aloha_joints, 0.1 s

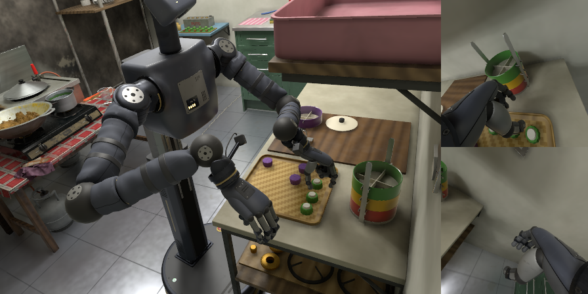R joints 54 62 -45 116 -126 81 -136, 539 -295 245, 0 0 -100, 100 0 0, 47, tips 15 16 124, 21 78 125, 4 79 125, -12 79 122, -28 81 109. L joints 47 16 -61 100 12 -103 97, 556 45 119, 10 -17 -98, -80 -60 2, 31, tips 15 -15 124, 15 -78 125, 6 -43 74, -10 -40 66, -21 -39 59. Torso joints 779. Base. Camera 858 -731 833, -56 62 -55, 79 60 -14
[0.825, 0.277, -1.069, 1.749, 0.207, -1.800, 1.699, 0.32, 0.015, -0.015, 0.124, 0.015, -0.078, 0.125, 0.006, -0.043, 0.074, -0.010, -0.040, 0.066, -0.021, -0.039, 0.059, 0.938, 1.081, -0.791, 2.022, -2.198, 1.409, -2.373, 0.49, 0.015, 0.016, 0.124, 0.021, 0.078, 0.125, 0.004, 0.079, 0.125, -0.012, 0.079, 0.122, -0.028, 0.081, 0.109, 0.779, 0.000, 0.000, 0.000]

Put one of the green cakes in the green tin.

[0.723, 0.282, -1.112, 1.778, 0.128, -1.724, 1.776, 0.32, 0.015, -0.015, 0.124, 0.015, -0.079, 0.126, 0.006, -0.043, 0.074, -0.010, -0.041, 0.065, -0.021, -0.039, 0.059, 0.938, 1.081, -0.791, 2.023, -2.198, 1.408, -2.372, 0.50, 0.015, 0.016, 0.124, 0.021, 0.078, 0.125, 0.004, 0.079, 0.125, -0.012, 0.079, 0.122, -0.027, 0.081, 0.109, 0.779, 0.000, 0.000, 0.000]
